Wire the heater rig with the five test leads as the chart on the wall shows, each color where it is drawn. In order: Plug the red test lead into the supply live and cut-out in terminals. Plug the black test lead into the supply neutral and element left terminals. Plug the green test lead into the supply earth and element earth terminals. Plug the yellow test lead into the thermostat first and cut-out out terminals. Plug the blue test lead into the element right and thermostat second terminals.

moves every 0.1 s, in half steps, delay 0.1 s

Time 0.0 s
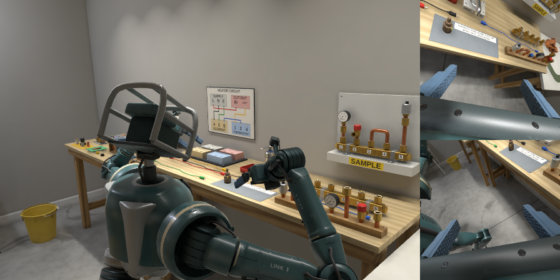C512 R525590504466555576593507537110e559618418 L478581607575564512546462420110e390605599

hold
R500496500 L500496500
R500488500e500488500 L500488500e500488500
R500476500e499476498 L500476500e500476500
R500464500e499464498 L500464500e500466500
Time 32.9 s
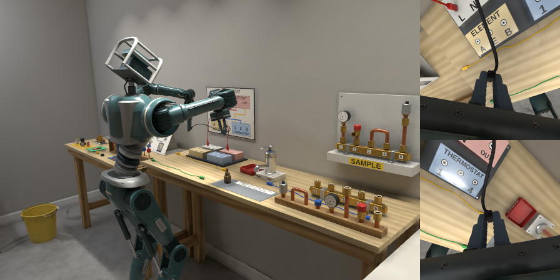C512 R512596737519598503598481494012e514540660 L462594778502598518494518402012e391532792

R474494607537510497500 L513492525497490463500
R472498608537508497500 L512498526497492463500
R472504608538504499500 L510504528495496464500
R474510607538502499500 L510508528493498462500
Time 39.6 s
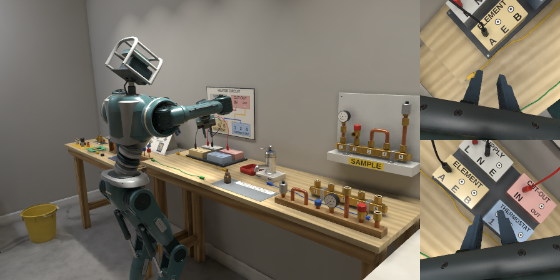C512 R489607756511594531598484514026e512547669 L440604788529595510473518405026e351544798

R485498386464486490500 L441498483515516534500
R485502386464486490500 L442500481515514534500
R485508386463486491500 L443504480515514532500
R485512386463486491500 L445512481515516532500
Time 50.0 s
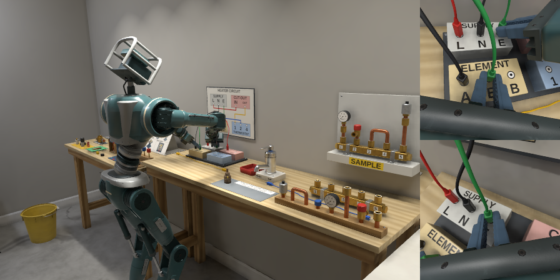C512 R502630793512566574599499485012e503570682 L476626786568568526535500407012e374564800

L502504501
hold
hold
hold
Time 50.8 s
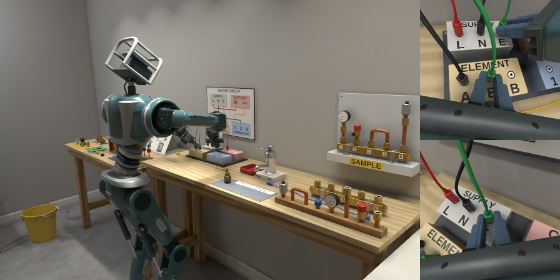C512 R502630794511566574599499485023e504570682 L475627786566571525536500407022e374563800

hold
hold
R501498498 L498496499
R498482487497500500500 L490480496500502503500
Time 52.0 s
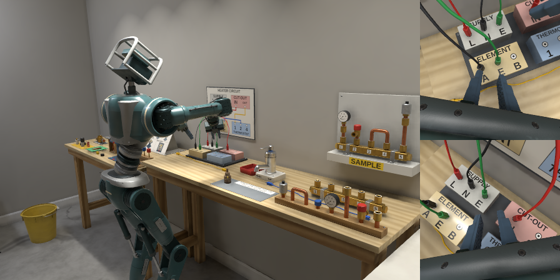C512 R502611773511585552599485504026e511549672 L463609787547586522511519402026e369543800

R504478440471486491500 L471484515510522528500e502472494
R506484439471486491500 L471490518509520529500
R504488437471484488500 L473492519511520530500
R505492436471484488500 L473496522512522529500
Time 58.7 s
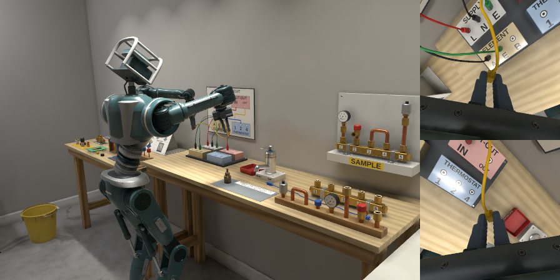C512 R518595738522597509598478500012e514536659 L471594783514596522485524404012e392540794

R518494540537512500500e508506478 L547494461492488464500
R518502540536508502500 L548500460492490464500
R520508538537506503500 L547508461489492464500
R521514537537504503500 L546512463489496464500
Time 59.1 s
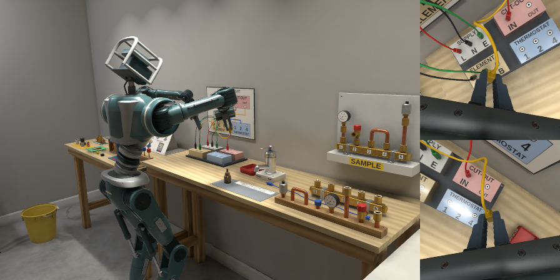C512 R522595747522592533597481488012e516539654 L481594774538591518499520402012e392543795

R521518537539500504500 L543516463487498463500
R518524534537498506500 L541524464487500463500
R518532531537498506500 L539530467486502464500
R518540529537496509500 L536536471483504464500
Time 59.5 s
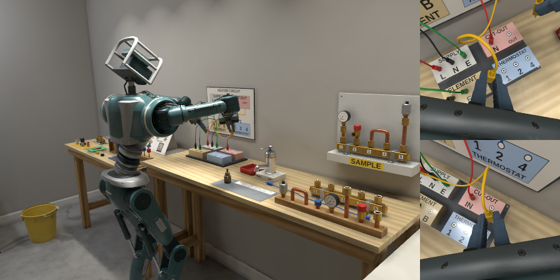C512 R526601754518580557598490484012e518548648 L490599767561579511503511401012e390551797

R516548527535494509500 L534546474484504467500
R516568527526494507500 L532568472487504475500
R515586526515496505500 L531586474492502485500e515566489
R511582518506500502500 L520582483e516552488
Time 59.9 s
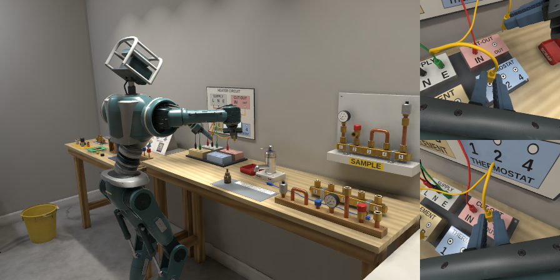C512 R529615760511569572599499486012e518560647 L497613762574567502502501400012e391566796

R506564508 L509562492e508538491
R500534503 L503534497e505520494
L500512500500500500500
R500500500
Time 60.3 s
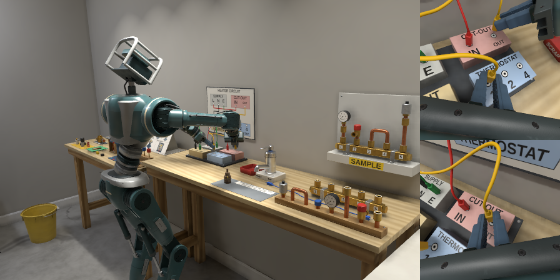C512 R530623761511568572599499486012e518565649 L498621761575566502502500400012e392571794

hold
hold
hold
L499500502
R498502496503500500500 L497502500
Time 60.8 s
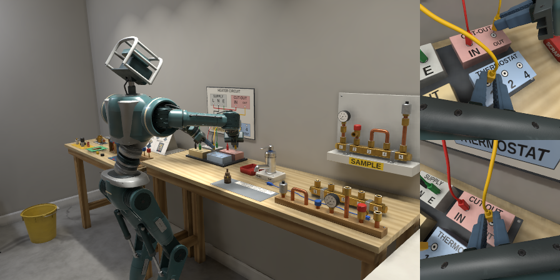C512 R530623761511569572599499486012e518565649 L498621761575566502502500400012e392571794

R497506495 L496506499498500499500
R497510497503500500500 L497508500
R499510502 L502510501
R500510503 L503510500
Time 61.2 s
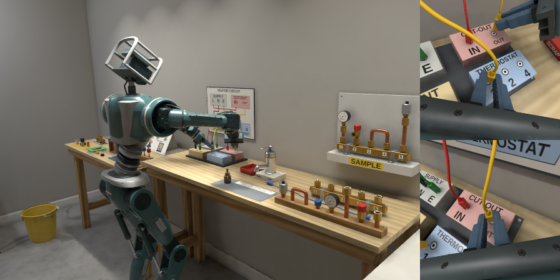C512 R529625761511567573599499485012e518566648 L498623761575566501502500400012e391572794

R499512502 L503512497
R499514502497500500500 L500512500
R500518500 L499514502500500503500
R498522499 L497516500
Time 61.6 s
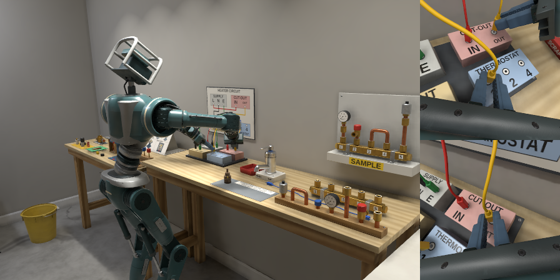C512 R529626761512567573599499485012e518567649 L498624760576565501502500400012e392574794

R500526497496500502500 L496518502
R500524497 L494520500499500504500
R500530497e499498510 L494522500
R498534496493500502500e499500510 L494526500499500507500
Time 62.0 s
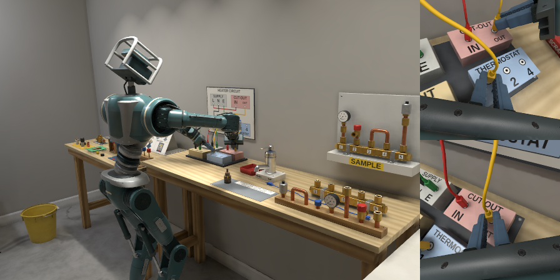C512 R529627761512567574599499486012e518567649 L498626760576565501502500400012e392575794

R498538496e498506509 L493530502
R498542496490500502500e496512510 L492534501499500510500
R500546494489500504500 L492538501
R498550493 L492542501499498513500
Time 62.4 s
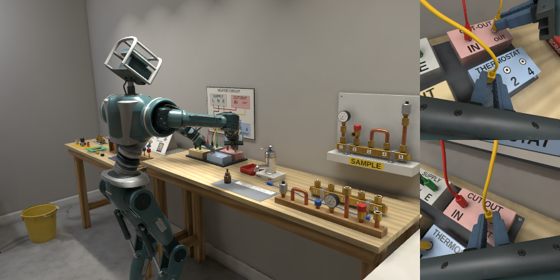C512 R529628761512566574599498486012e517567650 L498626760576564501501501400012e392576793

R499548492489500504500 L489542501
R498554490487500502500 L489546501497500513500
R498560490 L489550501498500514500
R505506504499500502500 L505506504499500502500
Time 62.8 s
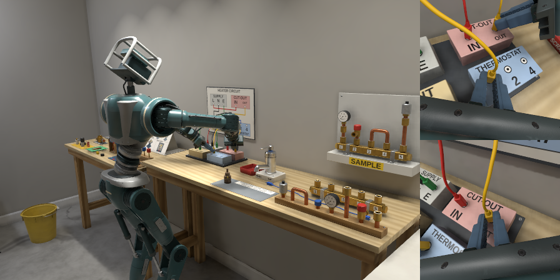C512 R529628761512566574599498486012e517568650 L498627760576564501502500400012e392576793

hold
hold
hold
hold
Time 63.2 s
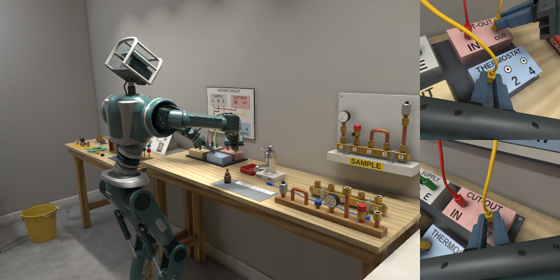C512 R530628761511566574599499486012e517567649 L498627760576565501501500400012e391576793

hold
R503506503500500500510 L505504504500500500510
R503504503500500500514 L505502504500500500514
hold
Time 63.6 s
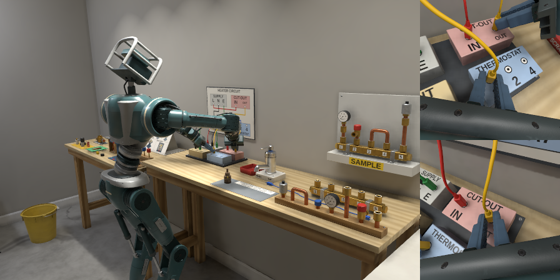C512 R530628761511567574599500486020e517567649 L499627761576565501501499400024e391576793

hold
hold
R501498498 L498498499
R499482489498500499500 L489484501502500501500
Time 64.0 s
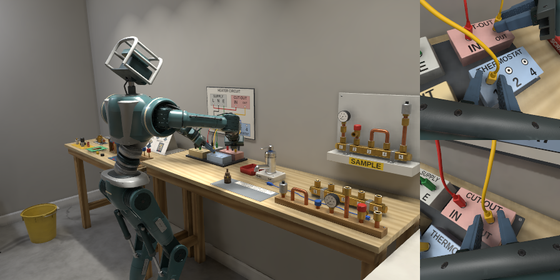C512 R530628761511567574599499486026e517567649 L499627761576565501501500400026e391576793

R495462475 L475462502503500503500
R489440458494498498500 L456442504503502505500e472450520
R485430442487494497500 L441432507504504511500
R480428432483492496500 L429430512507506517500
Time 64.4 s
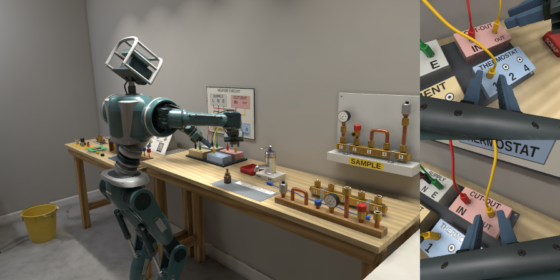C512 R528617753511570571599497488026e519560641 L490616762573568501500502400026e385567797

R476434424481492494500 L422436514510508519500
R473440418480492496500 L417442516509510521500
R470446416480492496500e491452440 L415446519509510521500
R468452412480492496500 L411452520509508521500e432450505
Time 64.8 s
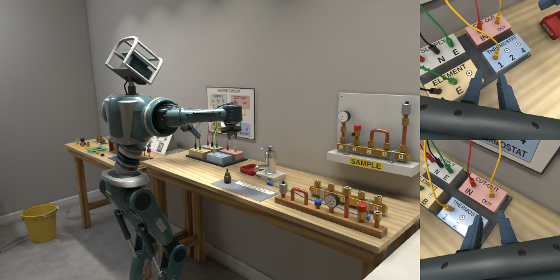C512 R523604736510578561599491494026e518550627 L473603765563577502493508401026e373554800

R467456407478490494500 L407456522509508521500e424460503
R465462406477490496500 L405462524509508521500e423466497
R464466405477492496500 L404466525509510521500
R463470402478492494500 L403470527509510523500
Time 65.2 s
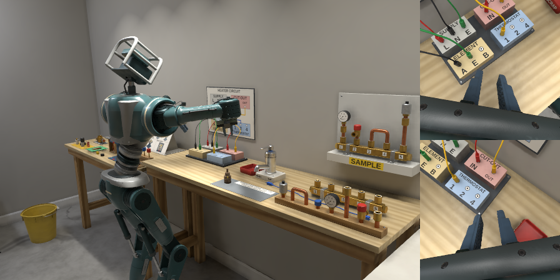C512 R516595716510586549599487502026e515545613 L453594769552585504485513402026e356547800

R462472401477490493500 L400474527509510523500
R462476401474488493500 L399476528510510525500
R460480402471488494500 L399480528512510526500
R464486410468488494500 L408484526512512529500
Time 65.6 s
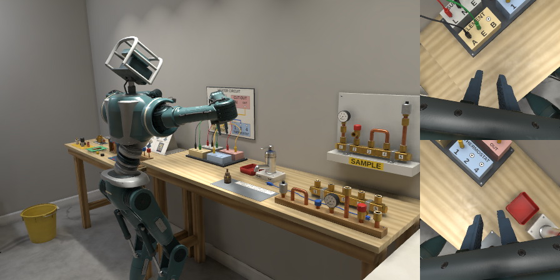C512 R508589695513593534598482513026e510545601 L431589775537593507476517405026e340546796

R469490420468488494500 L421490524513512530500
R478494443474490493500 L445494518512510526500
R488496465480492496500 L465496512507508519500
R495498485 L485498505
